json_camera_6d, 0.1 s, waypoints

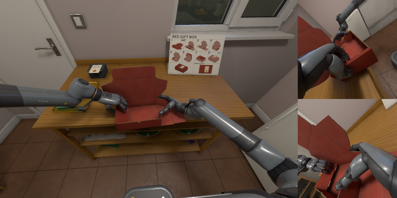R 47 33 638, -97 23 -7, -21 -63 74, 96, tips 19 -19 119, 30 111 121, 6 112 122, -19 114 117. L -165 68 617, 16 65 74, -98 22 2, 32, tips 17 -24 123, 26 -72 124, 6 -72 125, -15 -69 121. Base. Head -4 47. Camera 1405, 0 -68 -73
{"right": {"position": [0.047, 0.033, 0.638], "rotation": [-0.129, -0.737, -0.664, -0.209, -0.634, 0.744], "gripper": 0.096, "thumb": [0.019, -0.019, 0.119], "index": [0.030, 0.111, 0.121], "middle": [0.006, 0.112, 0.122], "ring": [-0.019, 0.114, 0.117]}, "left": {"position": [-0.165, 0.068, 0.617], "rotation": [0.144, 0.725, -0.674, -0.976, 0.216, 0.024], "gripper": 0.032, "thumb": [0.017, -0.024, 0.123], "index": [0.026, -0.072, 0.124], "middle": [0.006, -0.072, 0.125], "ring": [-0.015, -0.069, 0.121]}, "base": [0.000, 0.000, 0.000], "head": [-0.071, 0.821]}

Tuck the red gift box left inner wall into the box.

{"right": {"position": [0.047, 0.034, 0.639], "rotation": [-0.126, -0.737, -0.664, -0.211, -0.634, 0.744], "gripper": 0.096, "thumb": [0.017, -0.018, 0.119], "index": [0.030, 0.110, 0.121], "middle": [0.006, 0.112, 0.122], "ring": [-0.019, 0.114, 0.117]}, "left": {"position": [-0.167, 0.071, 0.620], "rotation": [0.147, 0.721, -0.677, -0.982, 0.186, -0.016], "gripper": 0.026, "thumb": [0.017, -0.028, 0.122], "index": [0.026, -0.069, 0.124], "middle": [0.006, -0.069, 0.124], "ring": [-0.014, -0.070, 0.121]}, "base": [0.000, 0.000, 0.000], "head": [-0.075, 0.823]}
